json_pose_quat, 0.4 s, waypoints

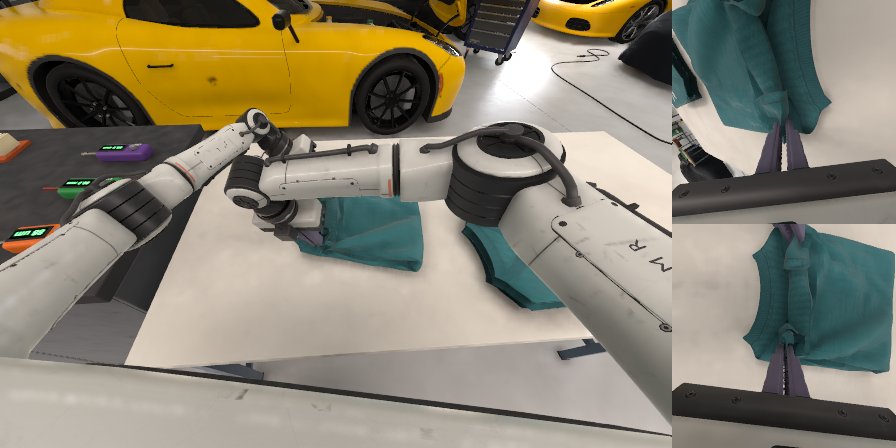R 450 87 45, 27 -26 -93, -7 -97 25, 3. L 658 84 43, 17 -62 -77, 9 78 -61, 8. Base. Head 6 52. Camera 145 7 502, 62 6 -78, 10 -100 0
{"right": {"position": [0.450, 0.087, 0.045], "rotation": [0.130, 0.981, -0.017, 0.140], "gripper": 0.003}, "left": {"position": [0.658, 0.084, 0.043], "rotation": [0.095, 0.016, 0.940, -0.328], "gripper": 0.008}, "base": [0.000, 0.000, 0.000], "head": [0.099, 0.901]}

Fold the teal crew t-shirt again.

{"right": {"position": [0.450, 0.089, 0.041], "rotation": [0.135, 0.981, -0.016, 0.136]}, "left": {"position": [0.658, 0.085, 0.039], "gripper": 0.006}}
